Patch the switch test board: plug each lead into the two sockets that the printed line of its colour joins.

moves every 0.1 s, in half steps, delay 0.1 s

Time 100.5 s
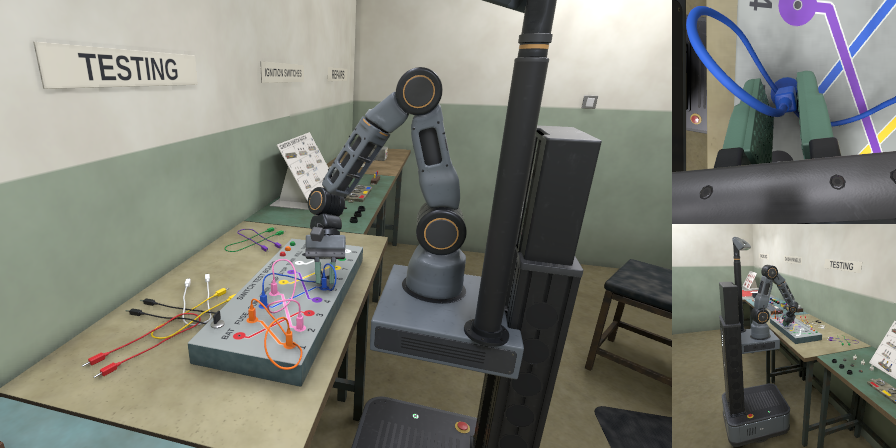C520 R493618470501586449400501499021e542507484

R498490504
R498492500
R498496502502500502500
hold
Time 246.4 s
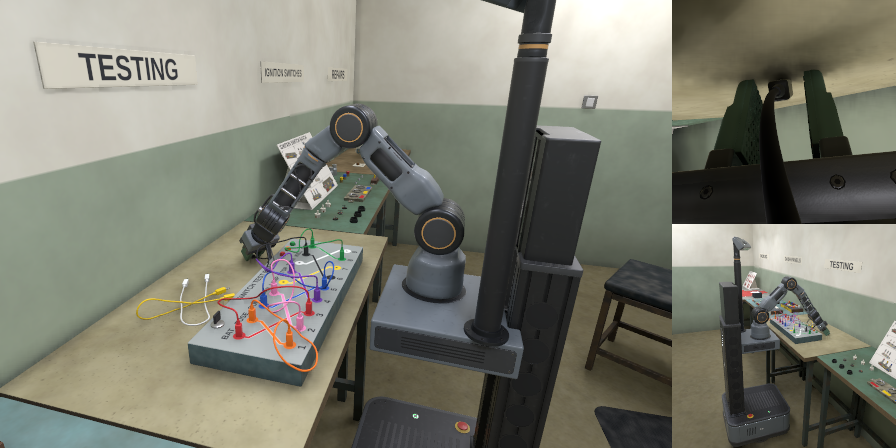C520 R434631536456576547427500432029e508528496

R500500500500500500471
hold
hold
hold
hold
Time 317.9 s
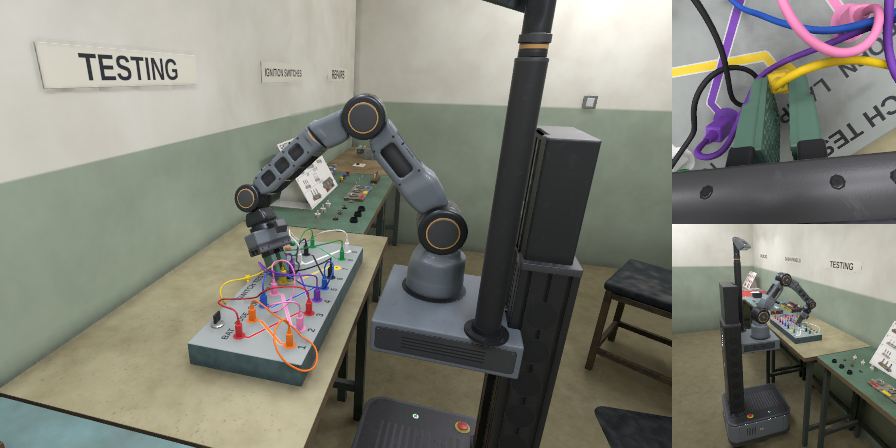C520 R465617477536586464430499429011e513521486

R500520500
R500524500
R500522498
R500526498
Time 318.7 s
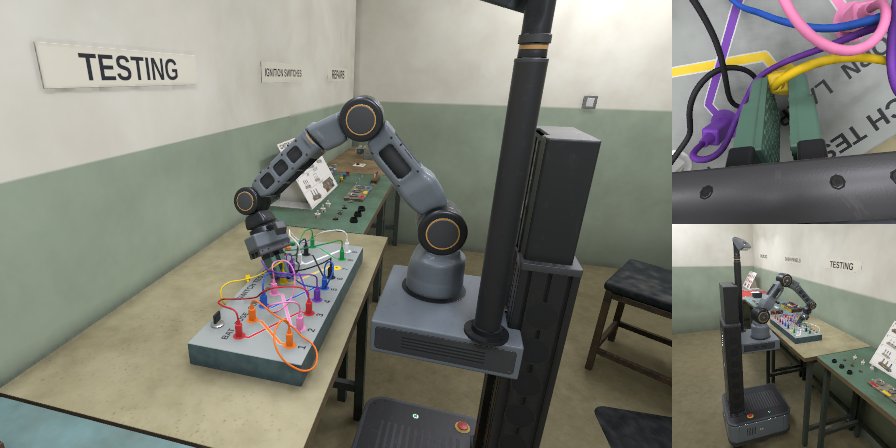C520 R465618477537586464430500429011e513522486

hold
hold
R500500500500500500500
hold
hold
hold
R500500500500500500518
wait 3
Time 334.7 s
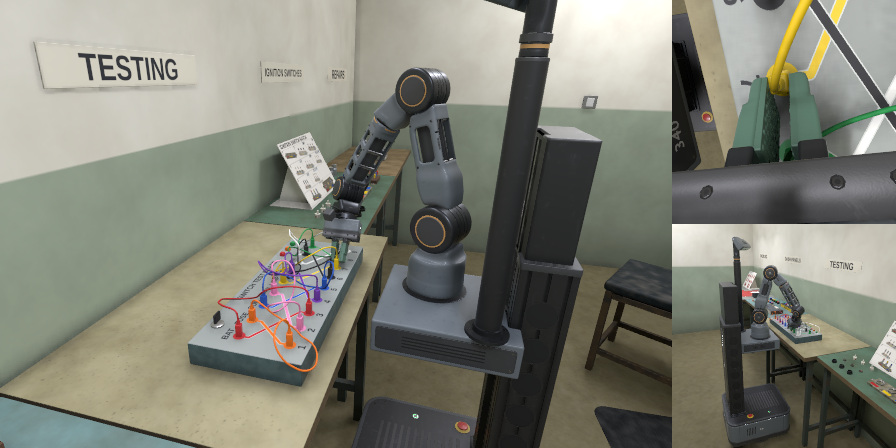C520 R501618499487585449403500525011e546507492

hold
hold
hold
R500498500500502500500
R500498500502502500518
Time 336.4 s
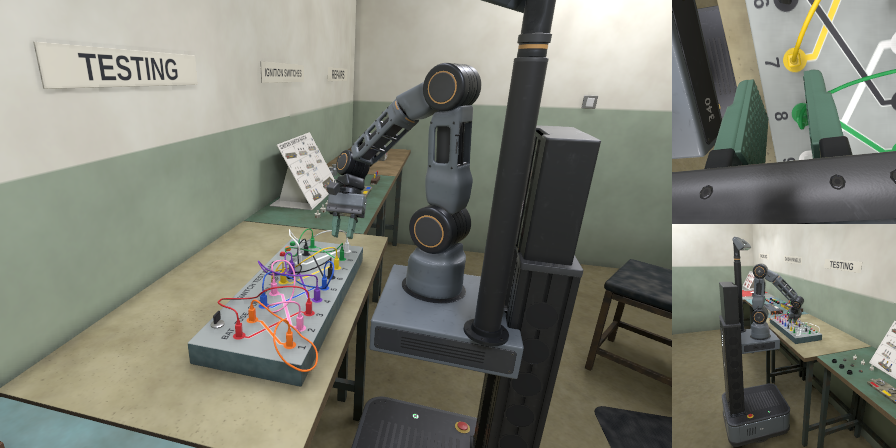C520 R505596501487586452403500525029e566505475

R524464501
hold
hold
hold
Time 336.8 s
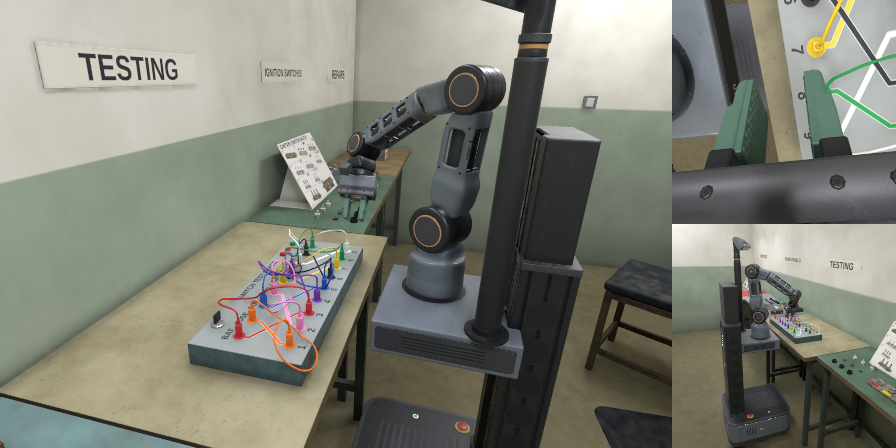C520 R510589501487586451403500525029e569506472

R520474514500500498540
R537446530500500498540
R546436535500500500540
R542444532500500500540
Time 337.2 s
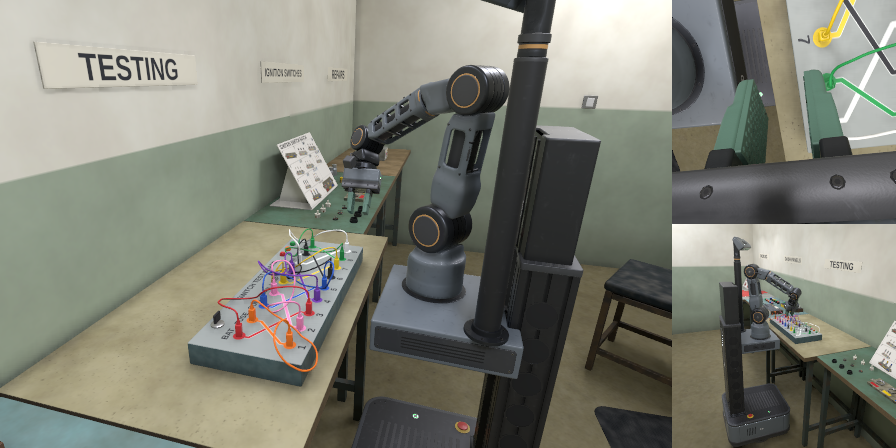C520 R514583505488586451403500525029e570506469

R526466519500500500540
R511488507500500498540
R500498502500500498540
R498500500500500500537
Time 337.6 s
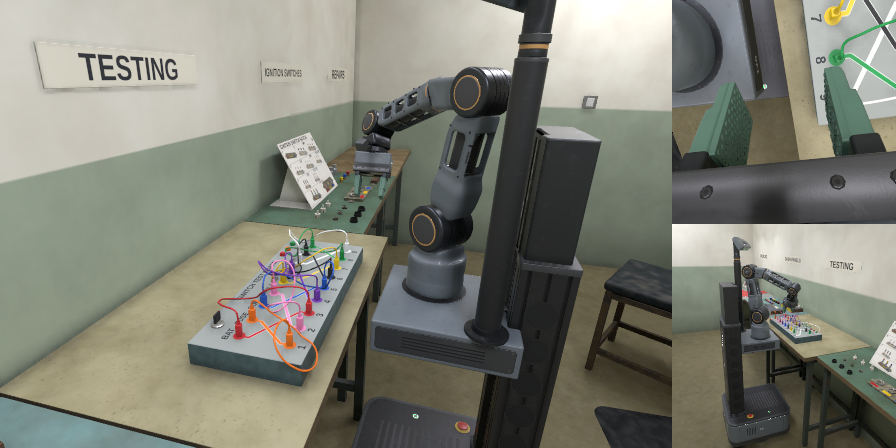C520 R520575509487586451403500526058e571507465

hold
hold
hold
hold
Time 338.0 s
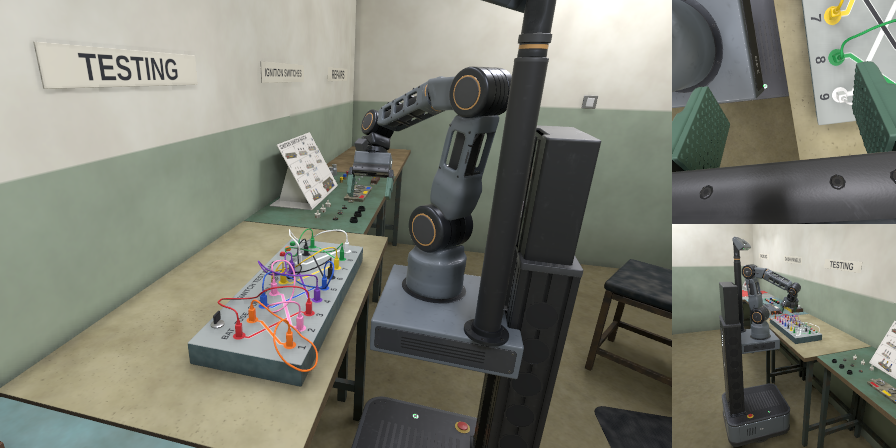C520 R520575509487586451403500526094e571507465

hold
hold
hold
hold
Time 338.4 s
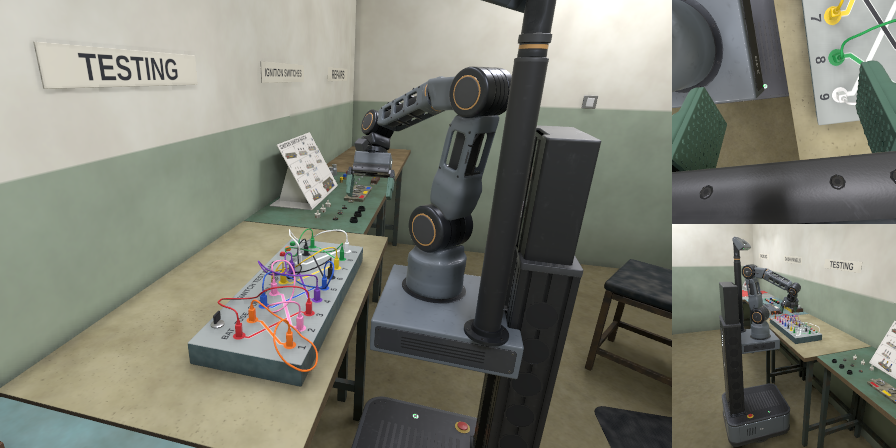C520 R520575509487586451403500526094e571507465

hold
hold
hold
hold
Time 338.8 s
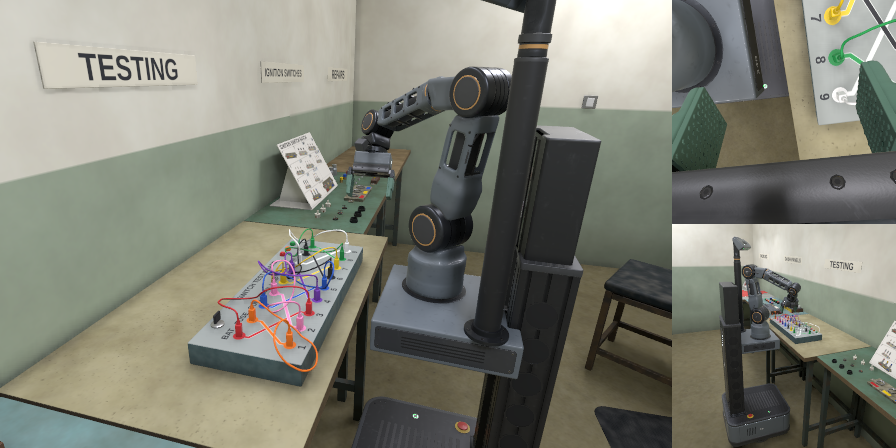C520 R520575509487586451403500526094e571507465

done
